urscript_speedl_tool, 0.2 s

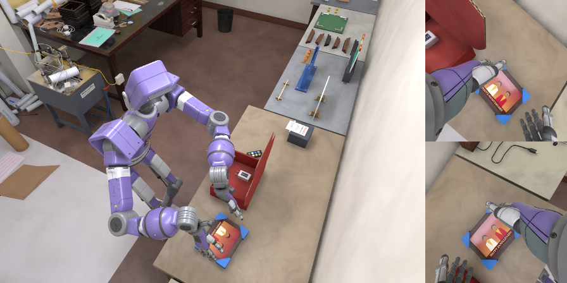R 22 1148 441, 56 66 50, -11 66 -74, 39, tips 69 87 87, 33 137 104, 6 147 110, -22 139 104. L 56 1139 503, -28 66 -69, -66 -66 -37, 40, tips 69 -88 86, 33 -137 103, 6 -147 109, -22 -139 104. Base. Camera 1269, 0 77 64, 100 -1 0

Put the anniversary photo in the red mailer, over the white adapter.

speedl(in_tool([0.000, 0.000, 0.000, 0.00, 0.00, 0.00]), a=5) # right
rq_move(150) # right
set_thumb([0.000, 0.000, 0.000]) # right
set_index([0.000, 0.000, 0.000]) # right
set_middle([0.000, 0.000, 0.000]) # right
set_ring([0.000, 0.000, 0.000]) # right
speedl(in_tool([0.012, -0.031, 0.018, 0.00, 0.00, 0.00]), a=5) # left
rq_move(149) # left
set_thumb([0.000, 0.000, 0.000]) # left
set_index([0.000, 0.000, 0.000]) # left
set_middle([0.000, 0.000, 0.000]) # left
set_ring([0.000, 0.000, 0.000]) # left
set_base([0.000, 0.000, 0.00])
